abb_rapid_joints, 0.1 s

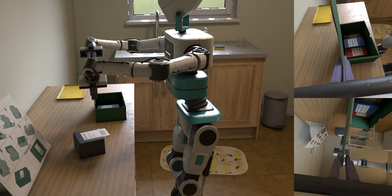R joints 74 42 -62 72 142 -69 110, 561 -77 271, 0 96 -26, -100 1 0, 16. L joints 93 42 -93 71 129 -72 -68, 565 143 154, 0 -64 -77, -100 1 0, 3. Torso joints 395. Base. Camera 562 1748 727, -15 -93 -35, -98 17 -2
T_ROB_R: MoveAbsJ [74.3,41.9,-62.4,71.9,141.8,-69.3,109.7], vmax, fine, tool0;
T_ROB_R: g_MoveTo 15.6;
T_ROB_L: MoveAbsJ [93.4,42.2,-93.4,70.9,129.2,-72.2,-67.7], vmax, fine, tool0;
T_ROB_L: g_MoveTo 2.7;
Set_torso [394.9];
Set_base [0.0,0.0,0.0];

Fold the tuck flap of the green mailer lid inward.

T_ROB_R: MoveAbsJ [74.4,41.9,-62.4,71.9,141.8,-69.3,109.8], vmax, fine, tool0;
T_ROB_R: g_MoveTo 0.4;
T_ROB_L: MoveAbsJ [93.4,42.1,-93.4,70.6,129.3,-72.4,-67.8], vmax, fine, tool0;
T_ROB_L: g_MoveTo 0.0;
Set_base [0.2,0.0,0.0];
